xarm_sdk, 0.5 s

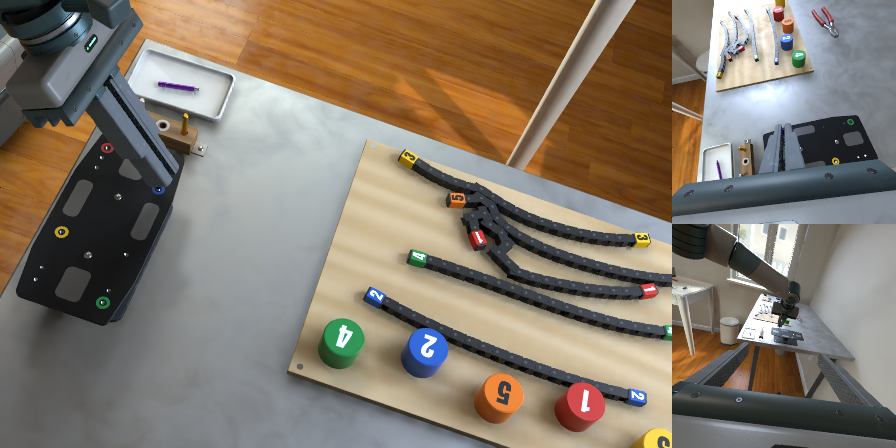R 597 -65 243, 65 70 -30, 75 -65 12, 128. L 903 296 84, 35 45 -82, 78 -62 0, 5. Camera 1411 152 839, -45 32 -83, 31 93 19
right.set_servo_cartesian([596.6, -64.5, 242.6, 158.8, -71.2, 69.2])
right.set_gripper_position(850)
left.set_servo_cartesian([903.0, 295.9, 83.9, -179.8, -34.8, 51.6])
left.set_gripper_position(31)

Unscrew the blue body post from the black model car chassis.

right.set_servo_cartesian([596.4, -64.6, 242.6, 158.6, -71.2, 69.4])
left.set_servo_cartesian([903.7, 296.4, 86.6, -180.0, -35.2, 32.1])
left.set_gripper_position(130)
